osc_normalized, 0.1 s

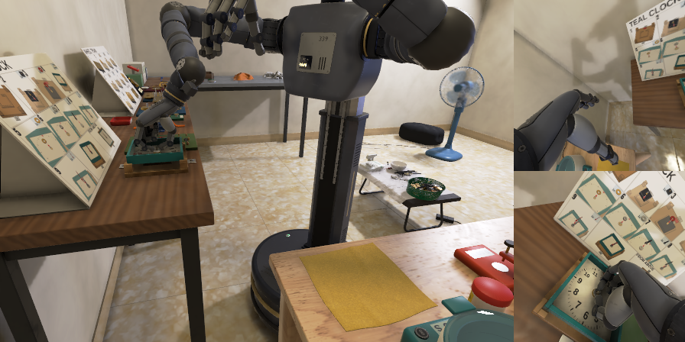R 593 -148 896, 0 0 -100, 90 -45 0, 4, tips 16 33 108, 19 59 109, 7 45 69, -10 41 63, -22 41 56. L 590 155 1153, 0 0 -100, -100 0 0, 96, tips 15 12 123, 21 -106 124, 4 -106 125, -13 -107 122, -28 -104 102. Base. Camera 946 544 1166, -67 -63 -40, -69 72 2

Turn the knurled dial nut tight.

[0.000, 0.000, 0.000, 0.000, 0.000, 0.000, 1.00, 0.000, -0.025, 0.009, -0.010, 0.026, 0.013, 0.000, 0.000, 0.000, 0.000, 0.000, 0.000, 0.000, 0.000, 0.000, 0.000, 0.000, 0.000, 0.000, 0.000, 0.000, -1.00, 0.000, 0.000, 0.000, 0.000, 0.000, 0.000, 0.000, 0.000, 0.000, 0.000, 0.000, 0.000, 0.000, 0.000, 0.000, 0.000, 0.000, 0.000]
